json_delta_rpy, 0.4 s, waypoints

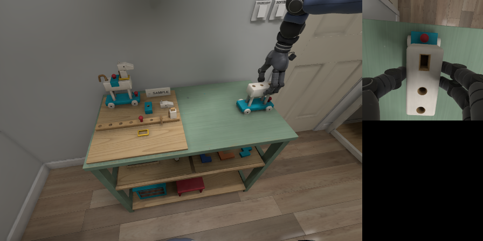R 782 -433 136, -1 1 -100, -99 -16 1, 52, tips 0 -37 177, 15 38 179, -15 37 179. Camera 135 -8 589, 68 -1 -73, -2 -100 0

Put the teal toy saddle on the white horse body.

{"arm": {"position": {"x": 0.1, "y": -0.2, "z": -2.5}, "rotation": {"roll": 0.0, "pitch": 0.1, "yaw": 0.0}, "grip": 1.00, "thumb": {"thumb_x": 0.0, "thumb_y": -53.9, "thumb_z": 0.3}, "index": {"index_x": 0.0, "index_y": 48.5, "index_z": 0.8}, "middle": {"middle_x": 0.0, "middle_y": 48.0, "middle_z": 1.0}}}
